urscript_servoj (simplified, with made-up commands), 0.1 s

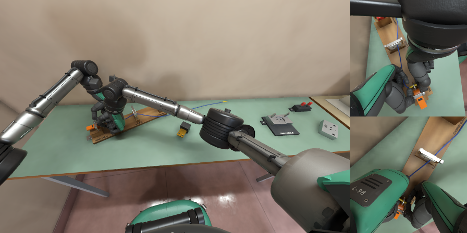R joints 69 -1 -67 73 63 -80 145, 487 213 48, -10 86 -51, 13 -50 -86, 0, tips 17 38 107, 20 52 108, 6 45 63, -10 42 56, -22 42 51. L joints 69 28 -51 68 66 -111 -30, 518 219 45, -48 48 -73, -24 73 64, 4, tips 17 -33 107, 18 -61 108, 7 -43 74, -10 -41 65, -21 -39 59. Torso joints 213. Base. Head -11 40. Camera 152 -16 459, 64 -15 -76, -19 -98 3
right: servoj([1.2084, -0.0228, -1.1693, 1.2680, 1.1063, -1.3978, 2.5273])
right: rq_move(255)
right: set_thumb([0.017, 0.038, 0.107])
right: set_index([0.020, 0.052, 0.108])
right: set_middle([0.006, 0.045, 0.063])
right: set_ring([-0.010, 0.042, 0.056])
right: set_little([-0.022, 0.042, 0.051])
left: servoj([1.2097, 0.4886, -0.8856, 1.1854, 1.1510, -1.9307, -0.5284])
left: rq_move(244)
left: set_thumb([0.017, -0.033, 0.107])
left: set_index([0.018, -0.061, 0.108])
left: set_middle([0.007, -0.043, 0.074])
left: set_ring([-0.010, -0.041, 0.065])
left: set_little([-0.021, -0.039, 0.059])
set_torso([0.213])
set_base([0.000, 0.000, 0.0000])
set_head([-0.1988, 0.7001])

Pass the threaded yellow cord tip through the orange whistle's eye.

right: servoj([1.1923, 0.0041, -1.1747, 1.3282, 1.0994, -1.4061, 2.5574])
right: rq_move(254)
right: set_thumb([0.018, 0.043, 0.104])
right: set_index([0.020, 0.047, 0.105])
right: set_little([-0.021, 0.042, 0.051])
left: servoj([1.2651, 0.4915, -0.9443, 1.1618, 1.2042, -1.9197, -0.5187])
left: set_thumb([0.018, -0.033, 0.107])
left: set_middle([0.006, -0.043, 0.074])
left: set_ring([-0.010, -0.040, 0.065])
left: set_little([-0.021, -0.039, 0.060])
set_torso([0.214])
set_base([0.000, 0.000, 0.0001])
set_head([-0.1966, 0.7000])
